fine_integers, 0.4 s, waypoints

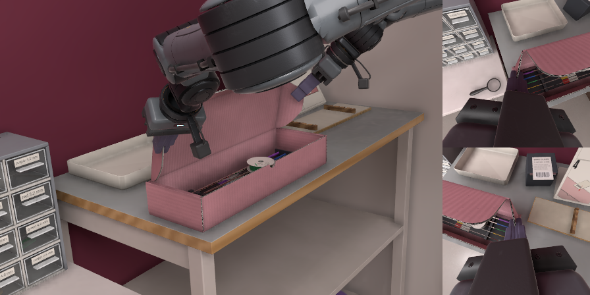R 543 -247 161, 70 17 -69, 32 -94 9, 2. L 604 213 161, 63 -34 -69, -55 -83 -9, 2. Base. Camera -26 971 464, 52 -79 -31, -84 -53 -5
54285,-24695,16106,-27997,-5120,-12163,225,60450,21335,16131,26334,-8542,11558,223,0,0,0

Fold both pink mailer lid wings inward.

53310,-23341,15208,-28261,-1349,-14147,10,59086,20386,15230,26876,-4843,13534,0,-2,19,3
